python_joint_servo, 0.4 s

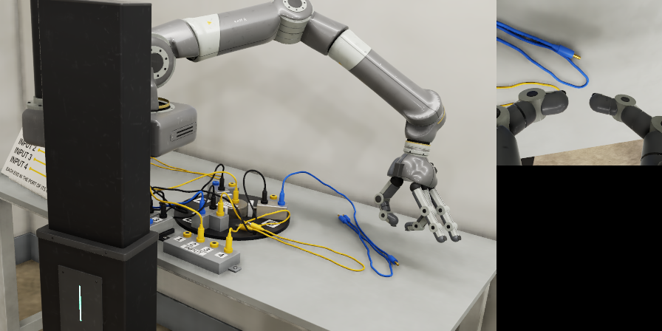R joints 31 72 -51 78 26 71 11, 317 -561 105, -22 3 -98, -44 -89 7, 22, tips 0 -24 158, 30 124 157, 0 21 160, -30 125 157. Torso joints 881. Base. Camera -1023 -729 636, 88 38 -30, 41 -91 6
arm.servo_j([0.545, 1.258, -0.887, 1.353, 0.447, 1.238, 0.193])
arm.gripper.move(0.022)
arm.move_thumb(0.000, -0.024, 0.158)
arm.move_index(0.030, 0.124, 0.157)
arm.move_middle(0.000, 0.021, 0.160)
arm.move_ring(-0.030, 0.125, 0.157)
torso.move(0.881)
base.move(0.000, 0.000, 0.000)

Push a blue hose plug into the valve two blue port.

arm.servo_j([0.511, 1.232, -0.827, 1.382, 0.350, 1.102, -0.081])
arm.gripper.move(0.023)
arm.move_thumb(0.000, -0.024, 0.157)
arm.move_index(0.030, 0.125, 0.158)
